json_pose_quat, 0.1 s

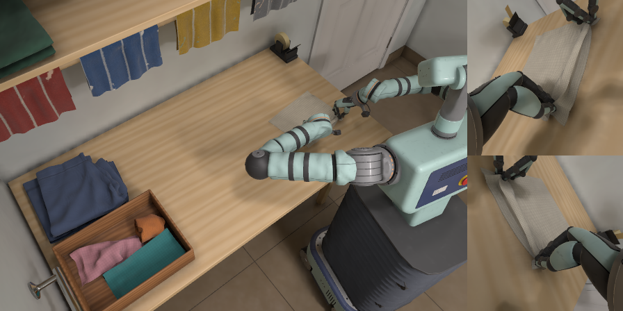R 451 5 817, -4 -5 -100, 77 64 -6, 0, tips 12 34 105, 17 38 104, 5 44 105. L 410 185 817, -6 1 -100, -98 21 7, 0, tips 13 -31 105, 18 -40 105, 5 -42 105. Base. Camera -313 839 2052, 51 -24 -83, -40 -91 2
{"right": {"position": [0.451, 0.005, 0.817], "rotation": [0.009, -0.423, -0.905, 0.030], "gripper": 0.000, "thumb": [0.012, 0.034, 0.105], "index": [0.017, 0.038, 0.104], "middle": [0.005, 0.044, 0.105]}, "left": {"position": [0.410, 0.185, 0.817], "rotation": [0.021, 0.629, -0.777, -0.026], "gripper": 0.000, "thumb": [0.013, -0.031, 0.105], "index": [0.018, -0.040, 0.105], "middle": [0.005, -0.042, 0.105]}, "base": [0.000, 0.000, 0.000]}

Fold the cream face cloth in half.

{"right": {"position": [0.451, 0.005, 0.818], "gripper": 0.012, "thumb": [0.013, 0.022, 0.104], "index": [0.019, 0.057, 0.106], "middle": [0.004, 0.060, 0.105]}, "left": {"gripper": 0.013, "thumb": [0.013, -0.021, 0.104], "index": [0.018, -0.059, 0.106], "middle": [0.004, -0.059, 0.105]}}
